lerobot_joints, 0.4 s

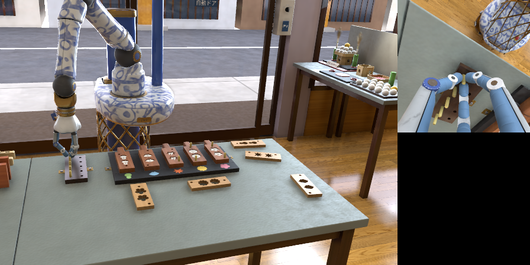R joints 52 39 12 121 -21 22 -113, 349 -258 38, 0 0 -100, 0 100 0, 8, tips 0 -11 147, 10 6 147, -11 7 146. Torso joints 577. Base. Camera 1715 -233 664, -88 30 -37, 30 95 5
{"j1.pos": 52.3, "j2.pos": 39.1, "j3.pos": 12.3, "j4.pos": 120.7, "j5.pos": -21.1, "j6.pos": 22.3, "j7.pos": -113.1, "grip.pos": 6, "thumb_x.pos": 0.0, "thumb_y.pos": -11.4, "thumb_z.pos": 146.9, "index_x.pos": 10.4, "index_y.pos": 5.8, "index_z.pos": 146.7, "middle_x.pos": -11.2, "middle_y.pos": 6.5, "middle_z.pos": 146.3, "t1.pos": 577.3, "forward.pos": 0.0, "left.pos": 0.0, "turn_left.pos": 0.0}

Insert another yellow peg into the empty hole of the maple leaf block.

{"j1.pos": 52.3, "j2.pos": 39.1, "j3.pos": 12.3, "j4.pos": 120.7, "j5.pos": -21.1, "j6.pos": 22.3, "j7.pos": -113.1, "grip.pos": 0, "thumb_x.pos": 0.0, "thumb_y.pos": -3.4, "thumb_z.pos": 143.4, "index_x.pos": 1.3, "index_y.pos": 0.5, "index_z.pos": 142.2, "middle_x.pos": -3.2, "middle_y.pos": 1.2, "middle_z.pos": 141.8, "t1.pos": 577.3, "forward.pos": 0.0, "left.pos": 0.0, "turn_left.pos": 0.0}
